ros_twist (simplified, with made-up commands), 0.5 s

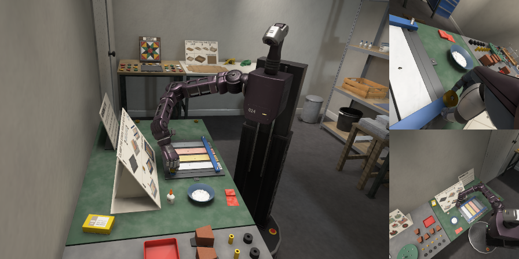R 451 -243 50, 0 0 -100, 27 96 0, 21, tips 13 16 104, 13 63 106, 6 36 62, -8 34 55, -18 33 50. Base. Camera 1232 346 765, -75 -47 -46, -56 83 7

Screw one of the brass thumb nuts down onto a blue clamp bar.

twist: {linear: {x: -0.001, y: -0.001, z: -0.003}, angular: {x: 0.00, y: 0.00, z: 0.01}}
gripper: {position: 0.016}
thumb: {thumb_x: 0.000, thumb_y: 0.009, thumb_z: 0.000}
index: {index_x: 0.000, index_y: 0.004, index_z: 0.000}
middle: {middle_x: 0.000, middle_y: 0.000, middle_z: 0.000}
ring: {ring_x: 0.000, ring_y: 0.000, ring_z: 0.000}
little: {little_x: 0.000, little_y: 0.000, little_z: 0.000}
cmd_vel: {linear: {x: 0.000, y: 0.000}, angular: {z: 0.000}}
